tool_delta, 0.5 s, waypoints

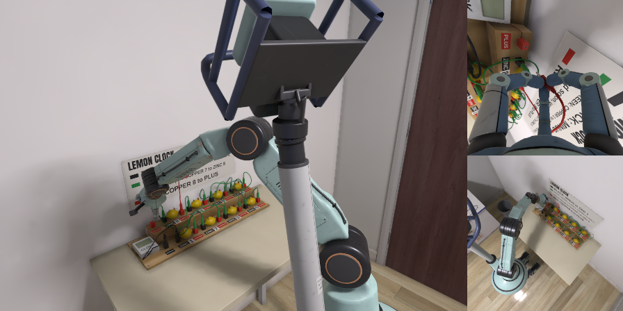R -340 522 944, -33 67 67, -30 -74 60, 7, tips 0 -11 130, 12 4 132, -11 4 132. Base. Camera 697, -1 34 94, 100 4 0

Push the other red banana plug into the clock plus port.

R512471551499503501493t500499502i484498488m515498489
